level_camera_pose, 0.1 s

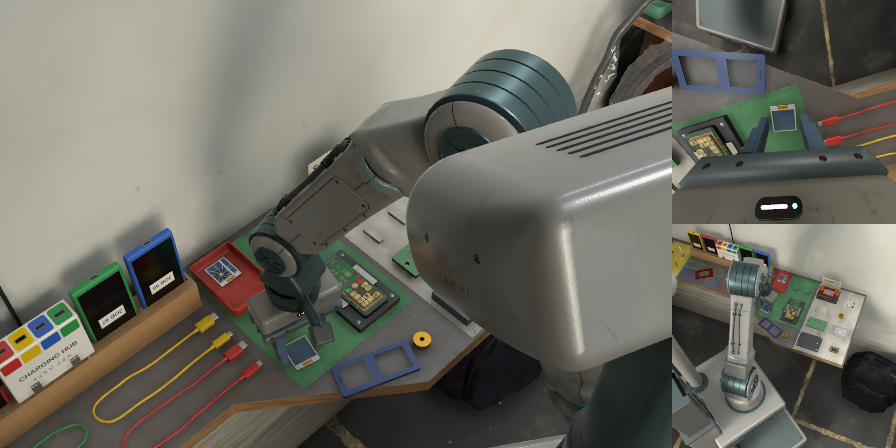R -84 929 595, -1 100 0, -87 -1 -50, 44. Base. Camera 952, -3 75 66, 100 4 0
R479732399499600500413499450044 B500500500

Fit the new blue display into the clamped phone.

R479735399
